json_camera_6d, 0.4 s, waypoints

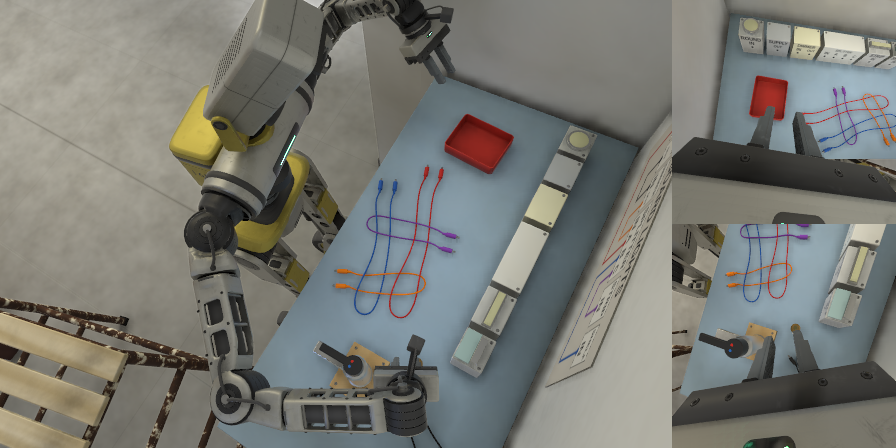R 137 273 998, 14 -8 99, 99 -3 -14, 27. L 255 -353 1202, 58 64 50, -63 74 -22, 27. Base. Camera 1274, -14 -39 -91
{"right": {"position": [0.137, 0.273, 0.998], "rotation": [-0.039, -0.996, -0.077, 0.989, -0.028, -0.143], "gripper": 0.027}, "left": {"position": [0.255, -0.353, 1.202], "rotation": [0.510, 0.187, -0.839, -0.634, 0.741, -0.220], "gripper": 0.027}, "base": [0.000, 0.000, 0.000]}

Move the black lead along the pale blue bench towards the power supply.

{"right": {"position": [0.184, 0.387, 1.103], "rotation": [-0.378, -0.909, 0.177, 0.924, -0.382, 0.014], "gripper": 0.027}, "left": {"position": [0.255, -0.353, 1.202], "rotation": [0.510, 0.187, -0.839, -0.634, 0.741, -0.220], "gripper": 0.027}, "base": [0.000, 0.000, 0.000]}
